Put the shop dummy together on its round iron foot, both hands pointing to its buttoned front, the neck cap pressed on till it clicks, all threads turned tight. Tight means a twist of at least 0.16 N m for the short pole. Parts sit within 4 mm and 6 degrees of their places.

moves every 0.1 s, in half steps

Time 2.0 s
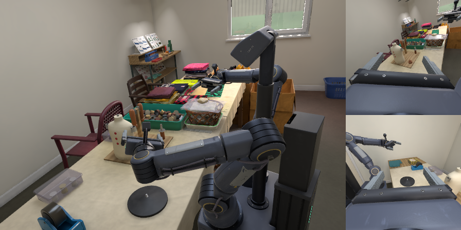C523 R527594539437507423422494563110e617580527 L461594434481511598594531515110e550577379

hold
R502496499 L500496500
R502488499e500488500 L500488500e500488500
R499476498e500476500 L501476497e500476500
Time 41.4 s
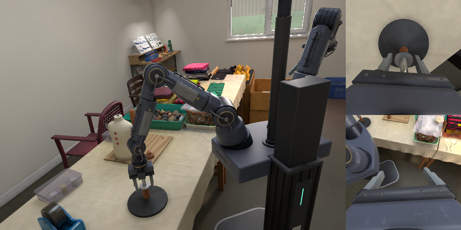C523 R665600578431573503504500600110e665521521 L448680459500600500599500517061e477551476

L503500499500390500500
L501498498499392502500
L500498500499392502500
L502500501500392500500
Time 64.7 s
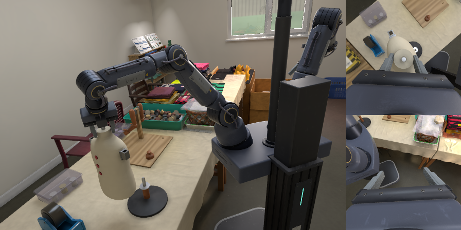C523 R665600578431573503504500600110e665521521 L428590434483590541592500539053e495535463

L532498538
L545496558
L552496566
L553496569
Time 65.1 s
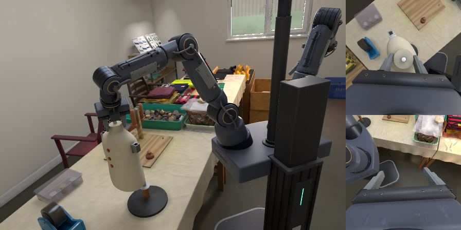C523 R665600578431573503504500600110e665521521 L435591445483590540592500539053e506527470

L556498568
L549502560500502500500
L541510549
L525522530
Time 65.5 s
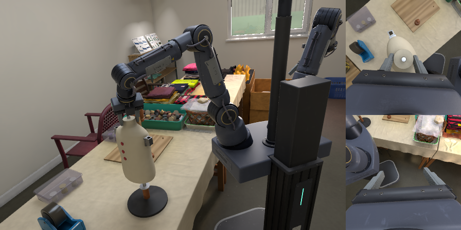C523 R665600578431573503504500600110e665521521 L446593459483590540592501538053e520520474

L513532515
L504534504
L502532501
L501526498
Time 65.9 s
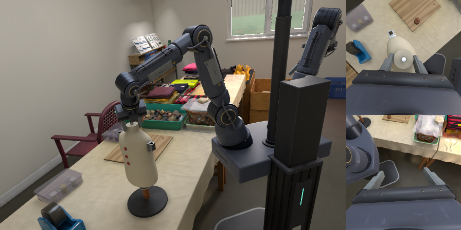C523 R665600578431573503504500600110e665521521 L447600460483590540593501538053e520520474

L503522499
L503512499
hold
hold
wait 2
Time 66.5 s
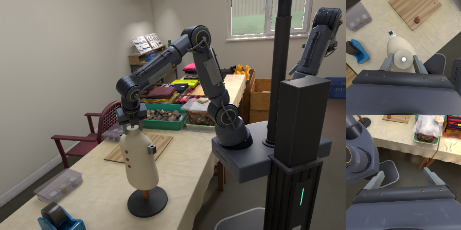C523 R665600578431573503504500600110e665521521 L447604460483590540593500538053e519521474

hold
L499496497
hold
hold
hold
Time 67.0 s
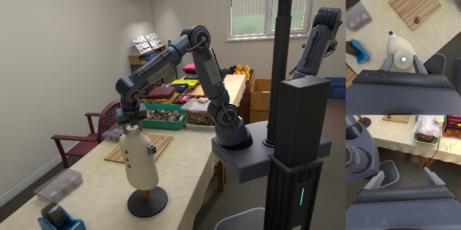C523 R665600578431573503504500600110e665521521 L447604460484590541593500538053e518521474

L503506499
L503516499
L501522498
L501520498
